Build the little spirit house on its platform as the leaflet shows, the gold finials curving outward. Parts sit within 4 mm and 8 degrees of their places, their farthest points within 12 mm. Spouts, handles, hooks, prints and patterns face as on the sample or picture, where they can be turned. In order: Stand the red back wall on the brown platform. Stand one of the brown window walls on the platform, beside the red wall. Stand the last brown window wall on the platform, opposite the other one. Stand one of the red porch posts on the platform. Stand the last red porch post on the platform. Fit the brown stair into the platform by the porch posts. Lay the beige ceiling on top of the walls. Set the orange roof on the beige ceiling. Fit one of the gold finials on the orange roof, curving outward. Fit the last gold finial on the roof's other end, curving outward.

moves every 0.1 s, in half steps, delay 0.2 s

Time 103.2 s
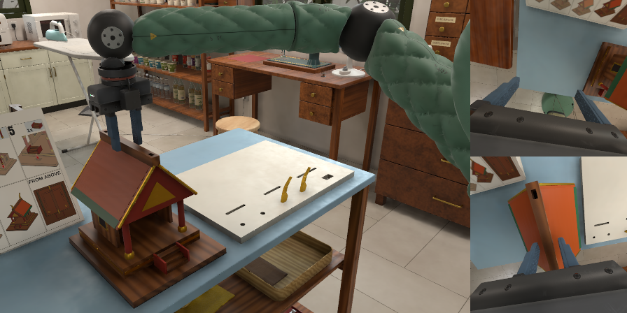C524 R441580438500600500572500569038e566526459 L383573375500600500575500566110e382545251

R562450526500524500500
R576476532500532500500e562494512
R582494534499536501500e566500513
R583506533500540500500e568506515
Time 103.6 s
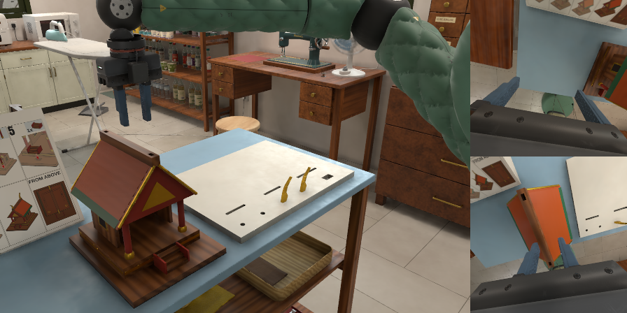C524 R448567441500600500579500561038e573521459 L383573375500600500575500566110e382545251

R583512533500540500500e569512516
R582518534500540500500e568514515
R582522534500540500500e569518513
R583526533500540500500e568520512
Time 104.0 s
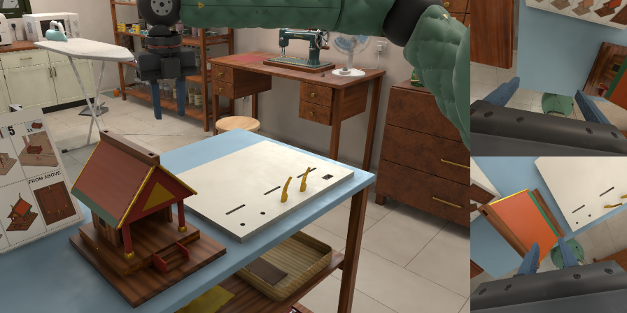C524 R464568448500600500592500538038e590520462 L383573375500600500575500567110e382546251

R580528530500538500490e565520509
R580530533500540500500
R579532532499540499500
R578532533499540499500
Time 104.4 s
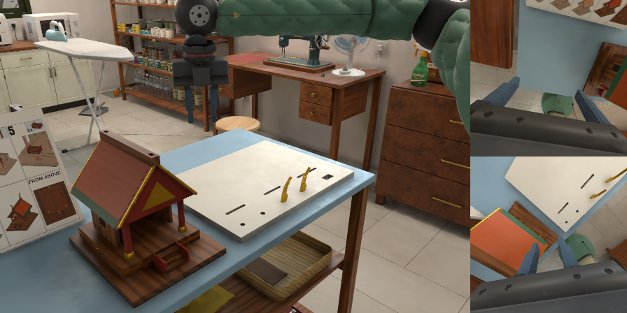C524 R480573455500600500599500511038e607523464 L383573375500600500575500567110e382546251

R576534532500538500500e562526503
R576536532500538500500e562524500
R576538529500540500500e561528499
R573540529500540500500e558532499
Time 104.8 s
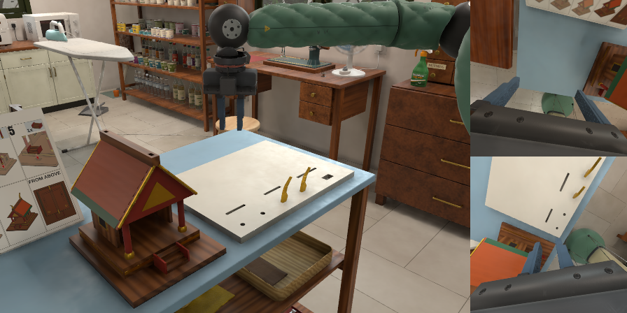C524 R495581462500600500599500483028e622528465 L383573375500600500575500566110e382546251

R571542529500538500500e555534499
R569546527500538500500e552534499
R566552527500540500500
R563558524500540500500
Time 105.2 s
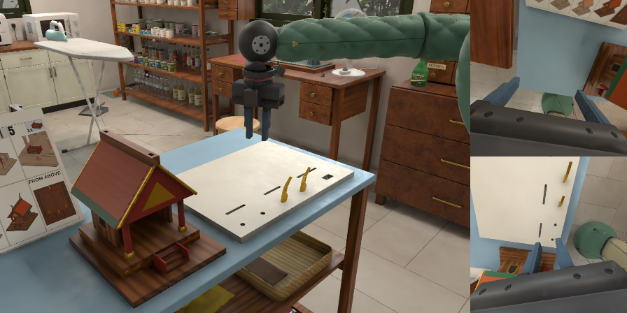C524 R510589468500600500590500456028e637534464 L384573375500600500575500567110e382546251

R559564523499538499500
R549570519500534500500e530536499
R540578514500528500500e520532500
R523564509501516499500
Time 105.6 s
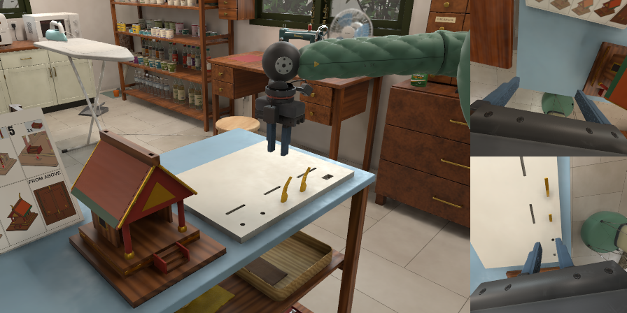C524 R523601474500600499574500433028e649542463 L384573375500600500575500567110e382546251

R511544503501508499500
R501518499
hold
R500498497
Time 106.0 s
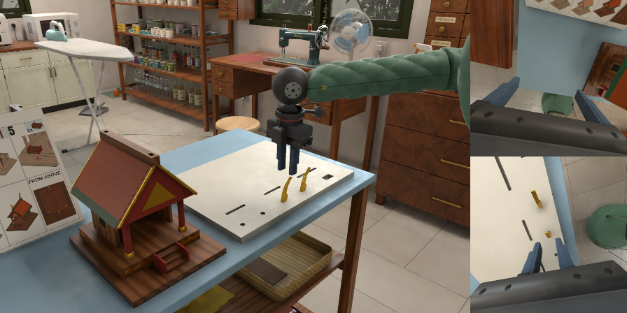C524 R528615477500600500564500423028e653547462 L384573375500600500575500567110e382546251

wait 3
R500496497
R499496496
hold
hold
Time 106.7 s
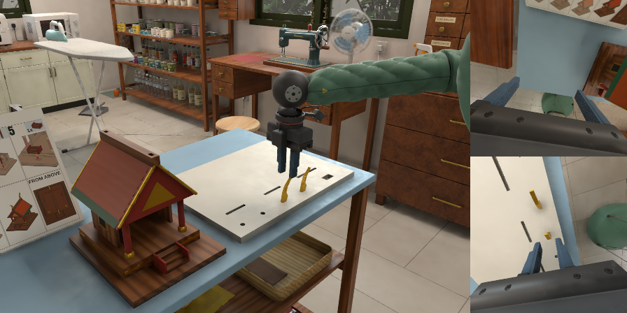C524 R528616476500600500564500423028e654548462 L384573375500600500575500566110e382546251

hold
R499512499499496501500
R499530499499494501500
R501558499
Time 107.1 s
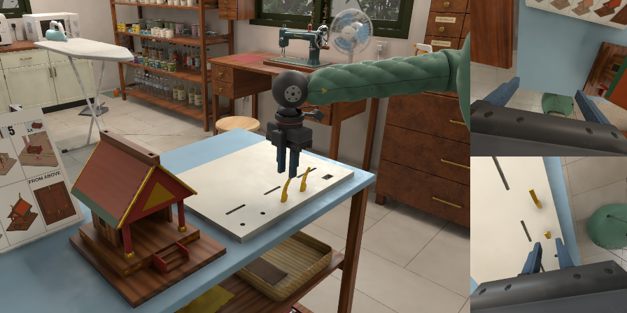C524 R528616476500600500564500423028e653547463 L384573375500600500575500566110e382546251

R501570499e479518513
R501562499e480512511
R500540497
R500518497
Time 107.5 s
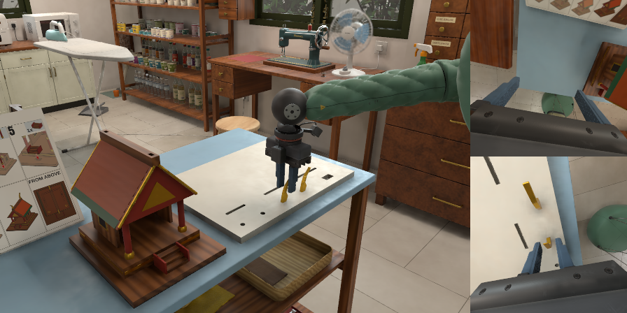C524 R528629476500600499566499425028e653551464 L384573375500600500575500566110e382546251

R501504499
hold
R501496499500500500472
hold
